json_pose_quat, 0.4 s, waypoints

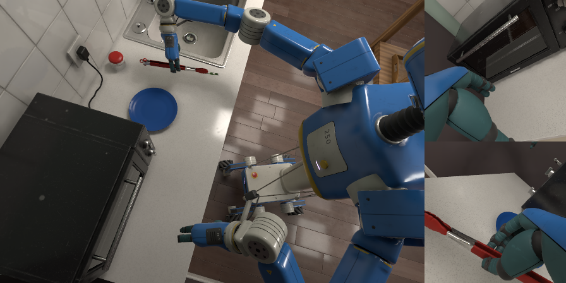R 578 -448 81, -14 6 -99, 14 99 4, 9, tips 15 35 124, 21 59 125, 5 60 124. L 544 190 223, 0 0 -100, -100 0 0, 96, tips 15 12 123, 21 -106 124, 4 -106 125. Base. Camera 589 151 876, -14 -31 -94, -99 12 11
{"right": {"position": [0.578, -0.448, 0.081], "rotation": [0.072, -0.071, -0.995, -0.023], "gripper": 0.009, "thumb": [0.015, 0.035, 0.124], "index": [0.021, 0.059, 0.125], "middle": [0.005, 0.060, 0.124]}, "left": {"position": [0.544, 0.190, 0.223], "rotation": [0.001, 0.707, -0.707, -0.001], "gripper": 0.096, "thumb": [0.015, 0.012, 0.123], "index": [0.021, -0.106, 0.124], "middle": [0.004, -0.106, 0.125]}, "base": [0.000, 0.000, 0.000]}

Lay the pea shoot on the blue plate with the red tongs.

{"right": {"position": [0.636, -0.435, 0.089], "rotation": [0.044, -0.306, -0.950, -0.028], "gripper": 0.000, "thumb": [0.017, 0.050, 0.119], "index": [0.021, 0.048, 0.121], "middle": [0.005, 0.054, 0.121]}, "left": {"position": [0.543, 0.191, 0.223]}}
